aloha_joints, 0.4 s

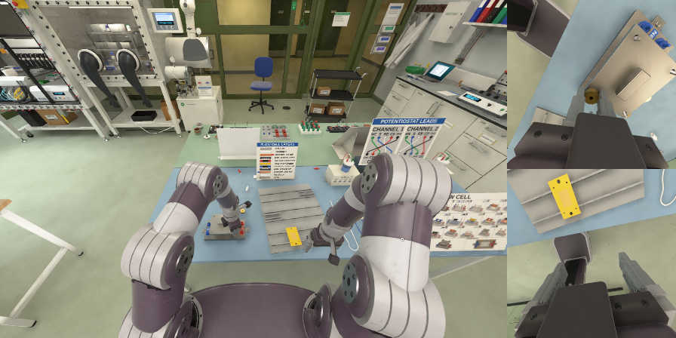R joints 18 5 35 127 1 12 -18, 288 -263 186, 1 0 -100, 0 -100 0, 94. L joints -16 33 37 91 0 19 130, 415 88 98, 0 0 -100, 91 42 0, 25. Torso joints 838. Base. Camera 24 -2 868, 72 -1 -69, -1 -100 0
[-0.274, 0.572, 0.648, 1.592, 0.007, 0.328, 2.275, 0.27, 0.313, 0.090, 0.619, 2.211, 0.009, 0.215, -0.322, 1.00, 0.838, 0.000, 0.000, 0.000]

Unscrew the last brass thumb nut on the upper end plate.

[-0.272, 0.569, 0.651, 1.595, 0.009, 0.322, 1.909, 0.43, 0.314, 0.088, 0.620, 2.213, 0.010, 0.213, -0.323, 1.00, 0.838, 0.000, 0.000, 0.000]
